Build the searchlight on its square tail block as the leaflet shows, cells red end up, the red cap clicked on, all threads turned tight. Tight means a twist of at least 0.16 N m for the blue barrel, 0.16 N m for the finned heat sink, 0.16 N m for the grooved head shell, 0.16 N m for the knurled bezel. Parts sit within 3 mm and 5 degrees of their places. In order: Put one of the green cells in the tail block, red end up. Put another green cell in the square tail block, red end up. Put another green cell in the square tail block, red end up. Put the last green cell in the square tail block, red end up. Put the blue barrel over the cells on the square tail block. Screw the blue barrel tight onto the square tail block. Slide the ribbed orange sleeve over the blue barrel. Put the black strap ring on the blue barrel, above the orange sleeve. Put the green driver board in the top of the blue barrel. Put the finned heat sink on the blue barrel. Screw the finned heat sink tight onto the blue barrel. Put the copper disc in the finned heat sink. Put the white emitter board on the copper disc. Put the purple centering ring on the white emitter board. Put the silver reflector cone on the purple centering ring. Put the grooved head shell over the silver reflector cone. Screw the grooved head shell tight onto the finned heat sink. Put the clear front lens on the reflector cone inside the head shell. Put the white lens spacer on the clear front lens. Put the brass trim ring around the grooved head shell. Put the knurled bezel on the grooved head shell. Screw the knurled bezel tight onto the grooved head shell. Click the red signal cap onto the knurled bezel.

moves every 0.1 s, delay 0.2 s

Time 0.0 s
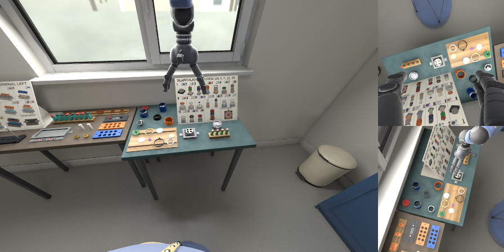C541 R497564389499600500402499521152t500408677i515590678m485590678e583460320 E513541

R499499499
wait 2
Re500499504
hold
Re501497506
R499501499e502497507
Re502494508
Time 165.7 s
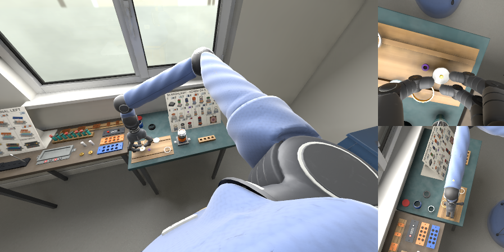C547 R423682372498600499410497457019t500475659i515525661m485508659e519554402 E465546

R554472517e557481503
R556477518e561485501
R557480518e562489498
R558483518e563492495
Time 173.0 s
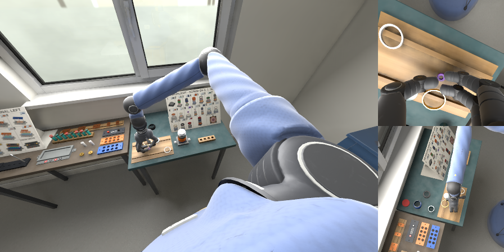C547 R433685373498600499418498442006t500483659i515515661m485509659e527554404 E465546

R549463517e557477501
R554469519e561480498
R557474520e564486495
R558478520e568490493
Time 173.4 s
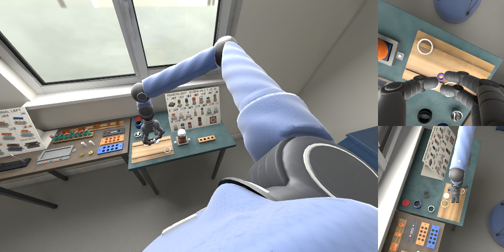C547 R447669378497600499418497442006t500484659i515515661m485509659e545544405 E465546

R559481520e566492489
R558486520e565496487
R551492517e555501486
R540495514
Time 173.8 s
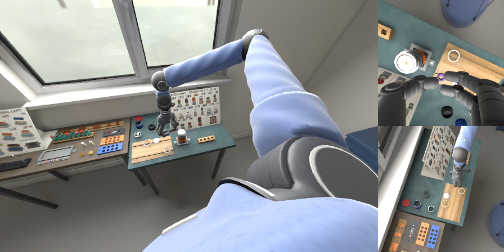C547 R471660387497600499418497442006t500484659i515515661m485509659e573538402 E465546

R522503507
R507504502
R500505499
R499502499
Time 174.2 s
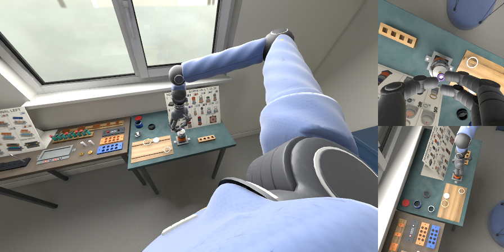C547 R487658393497600499418497442006t500484659i515515661m485509659e590538397 E465546

R500500499
hold
R500499498
hold
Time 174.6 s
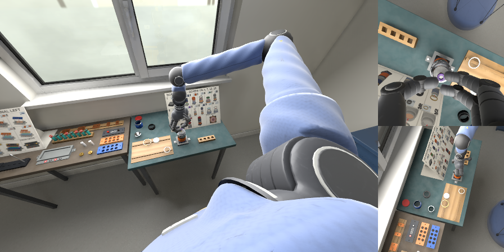C547 R488659393498600499418498442006t500484659i515515661m485509659e590539397 E465546

hold
hold
R500503498
R501507498
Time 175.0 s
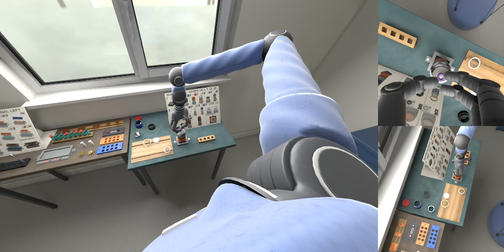C547 R488660393498600499418498442006t500484659i515515661m485509659e590539397 E465546

R501507498
R500505499t500502499i500497498
Rt500501500i500499500
Rt500499500i500501500m500501500
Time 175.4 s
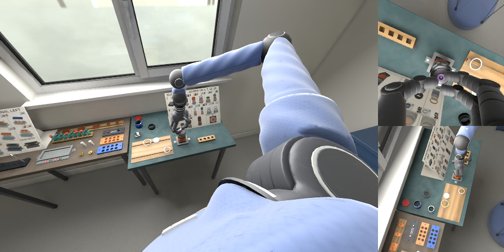C547 R488662393498600499418498442006t500484659i515515661m485509659e590540397 E465546

Rt500498500i500502500m500503500
Rt500496500i500504500m500504500
Rt500495500i500504500m500509501
Rt500497500m500508501
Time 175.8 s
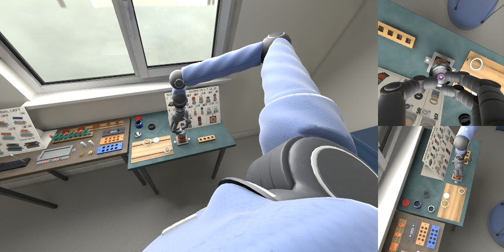C547 R488663393498600499418498442009t500482659i515516661m485511659e590541397 E465546

Rm500506501
hold
hold
Rm500501500
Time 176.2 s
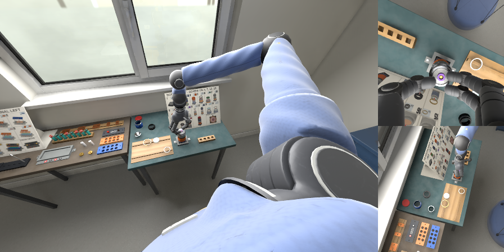C547 R488663393498600499418498442019t500478659i515520661m485519660e590541397 E465546

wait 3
R498489499t500492500i500508500m500508500
R492481499500499500500t500485500i500515500m500515500
R475482501500496500500t500487500e479489506
R458489504500492500500e459491511
R443496506500490499500e443494514
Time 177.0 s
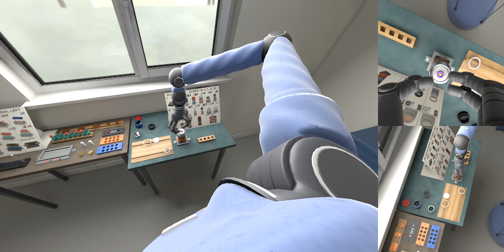C547 R487659393498600499419498442034t500471659i515527661m485527660e589539397 E465546

R437501506500489500500e438498512
R435503506501488500500
R437505506501488501500
R436508506501488501500
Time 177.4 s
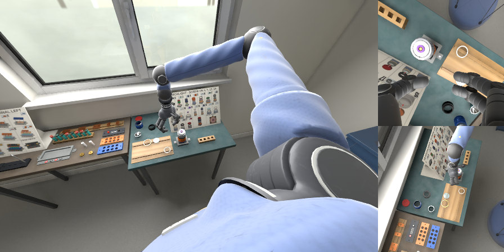C547 R466659395499600498427498432049t500464659i515535661m485535660e567537402 E465546

R436510506500489501500e438507501
R436512506501489501500e437508498
R438515507501489501500e438511495
R439520506501489501500e438514492
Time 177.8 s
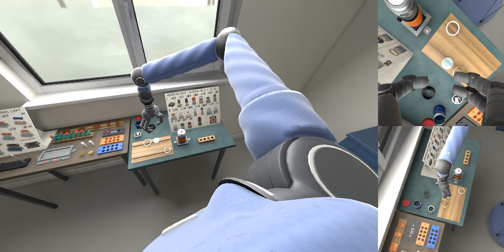C547 R439662399499600498440498420049t500464659i515535661m485535660e540538404 E465546

R442522506501489501500e442516490
R454527504501491501500e452519490
R469528504501494501500
R484522502
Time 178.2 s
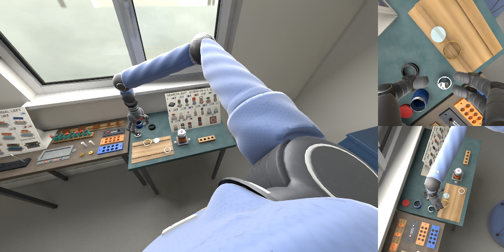C547 R414671402500600497453497412049t500464659i515535661m485535660e514543401 E465546

R495513500
R501505499
hold
hold
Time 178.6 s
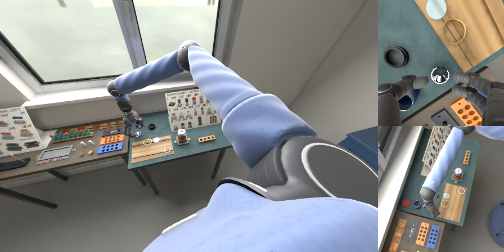C547 R406680403500600497458497409049t500464659i515535661m485535660e504548398 E465546

hold
R500506500
R500512501
R501513500
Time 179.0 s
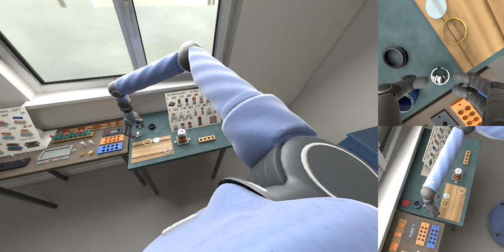C547 R406680403499600498458498409049t500464659i515535661m485535660e504548398 E465546

R500509500
R500504499
hold
hold
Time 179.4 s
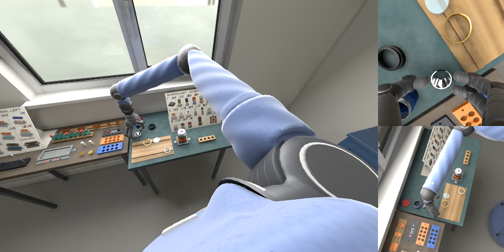C547 R406685403499600498458498409049t500464659i515535661m485535660e504552398 E465546

Rt500504500i500496499m500496500
Rt500505500i500495499m500495500
Rm500495500
Rt500506500i500495500m500495500
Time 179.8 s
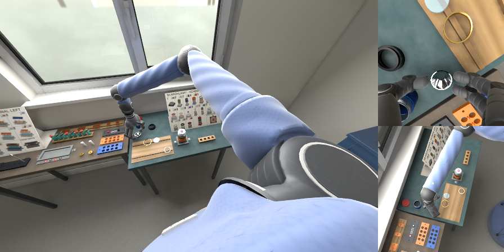C547 R406686403499600498458498409047t500464659i515534661m485534660e504552398 E465546

Rt500505500i500495500m500495500
Rt500504500i500495500m500495500
Rt500499499i500499499m500499499
Rt500501498i500498498m500498498
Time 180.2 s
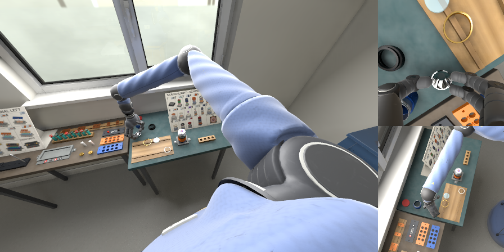C547 R406686403499600498458498409036t500471659i515529660m485528660e504552398 E465546

Rt500502498
Rt500503499i500498500m500498500
hold
hold
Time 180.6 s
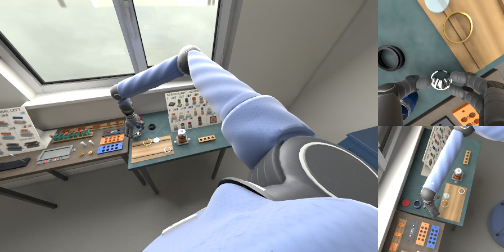C547 R406686403499600498458498409036t500470658i515528660m485527660e504552398 E465546

R500494499t500503499i500497499m500497499
R501487499
R506478498500498500500
R514470497500496500500e513480503
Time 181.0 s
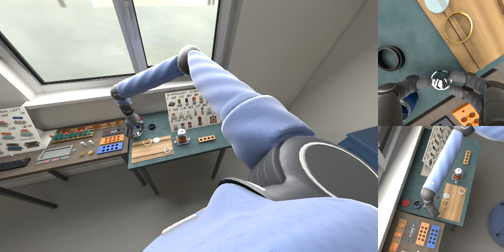C547 R406685403499600498458498409035t500470658i515528660m485527660e504552398 E465546

R528465495500491500500
R541463493500486500500
R552467492500483499500
R556471492500482499500
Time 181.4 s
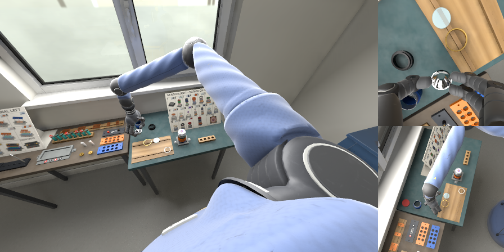C547 R412675402499600498464498407035t500470658i515528660m485527660e511544400 E465546

R558476491500481499500e552479504
R559479491499480499500e554481502
R560481491499480499500e556485500
R561484491499480499500e557488498
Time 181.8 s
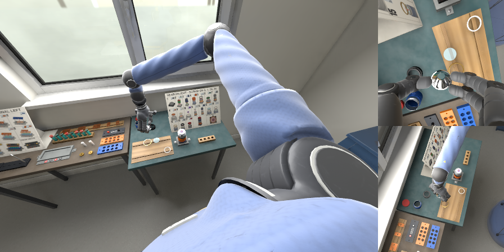C547 R434663399499600499489499401035t500470658i515528660m485527660e533533403 E465546

R561485491500480499500e556489495
R562487490500480498500e556490493
R562489490499480498500
R560490491499480499500
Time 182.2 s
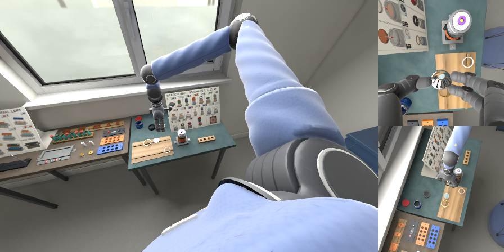C547 R459656396499600499518499402035t500470658i515528660m485527660e558527402 E465546

R552494492499483499500
R542498493499486499500
R523502496500492499500
R508506498500497499500e504502499
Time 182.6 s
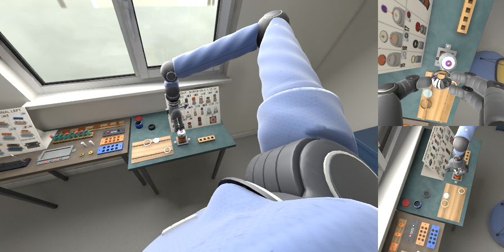C547 R483653392500600499544499410035t500470658i515528660m485527660e581525398 E465546

R499505499
hold
R501500499
hold
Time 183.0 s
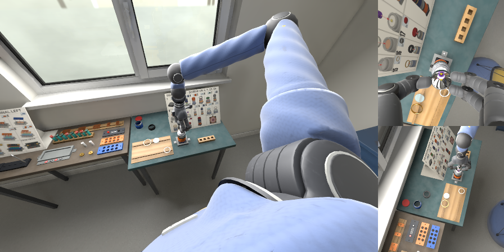C547 R489655392501600498550498414035t500470658i515528660m485527660e586526396 E465546

hold
hold
hold
hold
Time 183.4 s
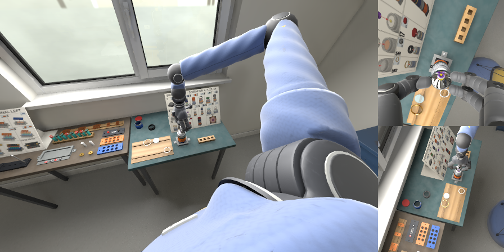C547 R489655392501600498550498414035t500470658i515528660m485527660e586526396 E465546

R499502498500500499500
R499506497
R499507497
R500505498
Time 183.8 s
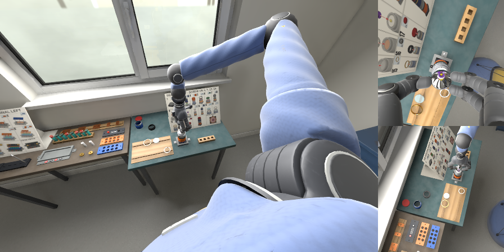C547 R489656392501600498550498414035t500470658i515528660m485527660e586526397 E465546

R500503499501500500500
Rt500502500
R499500499t500501500i500499500m500499500
Rt500499500i500501500m500501500
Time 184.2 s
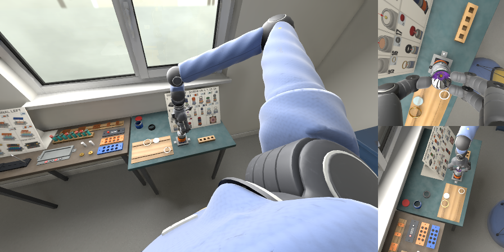C547 R489658391502600498550498414035t500470658i515528660m485527660e584528397 E465546

Rt500498499i500503500m500503500
Rt500496500i500504500m500504500
Rt500495500i500506500m500507500
hold
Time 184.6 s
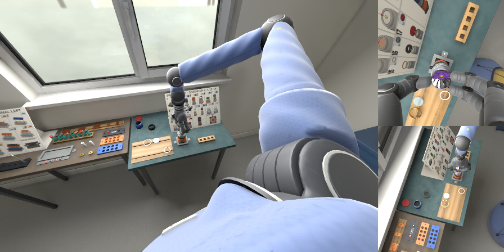C547 R489659391502600499550498414037t500469658i515529660m485528660e584528397 E465546

hold
Rm500501500
hold
hold
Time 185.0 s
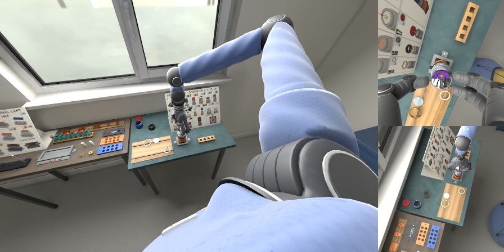C547 R489659391502600499550498414048t500464658i515535660m485535661e584528397 E465546

R500487499t500497507i500503507m500503507
R499478499500499500500t500494509
R491478502500494500500i500504507m500504507
R480486507500488500500i500503504m500503504
R465493514500478500500t500497502e466491507
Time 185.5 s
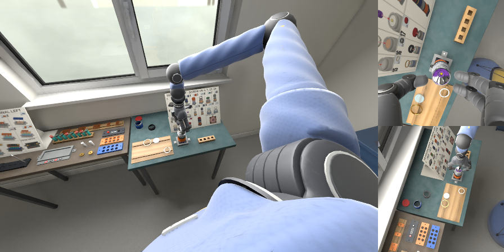C547 R488654392502600499552498414056t500460666i515538667m485538667e585526397 E465546

R453499519500470500500t500499501e453491509
R446502521500466501500t500501499e446492508
R445504522500465501500
R445504522500464501500t500500499
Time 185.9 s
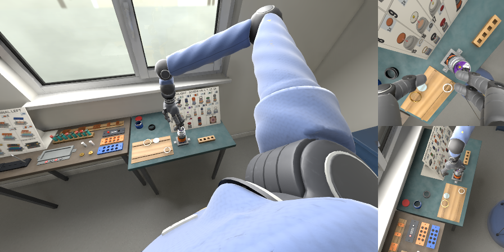C547 R473652398502600498578497437061t500457669i515541670m485541670e572522399 E465546

R445505522500464502500t500499501
R445506522501464502500
R446507522501464502500e443500498
R445508523501464502500
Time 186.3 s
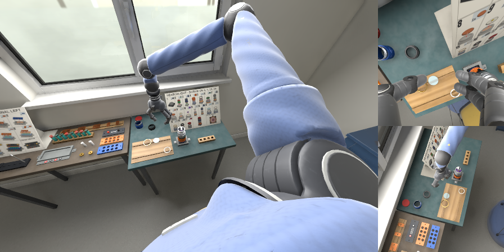C547 R450655408502600498599498484061t500458668i515541670m485541670e548520401 E465546

R445509522501465502500e447515497
R446511522501465501500e448522496
R447514522501465501500e445519492
R447516522502466502500e446524491
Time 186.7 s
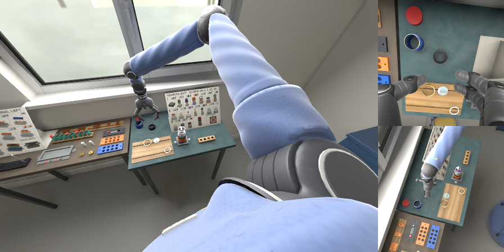C547 R428659418501600498594499535061t500457669i515541670m485541670e524522400 E465546

R450519520502468502500e447527489
R461523516501474501500e455527489
R472524511501482501500
R487520506502491501500
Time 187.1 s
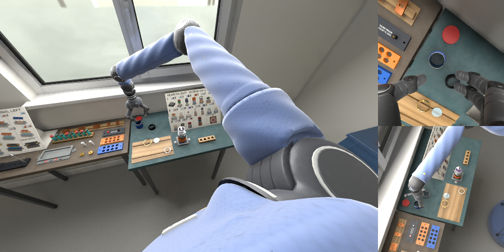C547 R406667427501600499566500575061t500457669i515541670m485541670e501530395 E465546

R496513501
hold
R501501498
hold
